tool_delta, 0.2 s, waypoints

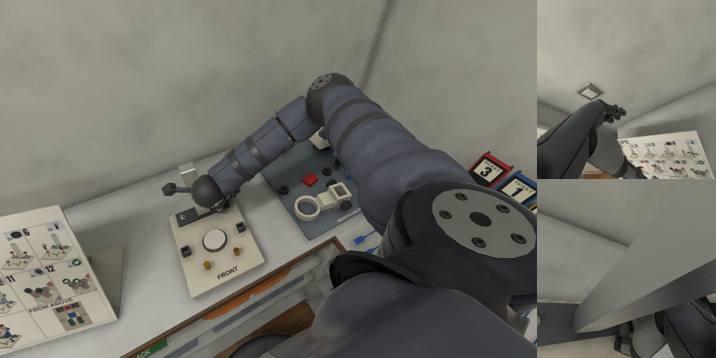R -138 616 418, 0 100 -1, 6 1 100, 12, tips 17 28 106, 17 66 108, 6 43 73, -10 41 66, -21 39 59. L -475 200 177, 0 100 0, 65 0 -76, 96, tips 15 12 123, 21 -106 124, 4 -106 125, -13 -107 122, -28 -104 102. Base. Head -40 50. Camera 644, 0 77 64, 100 0 0

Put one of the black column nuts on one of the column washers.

R500500489500500500501t500500501i500500500m500500500r500500500l500500500 L500500500 B500500500 E500499
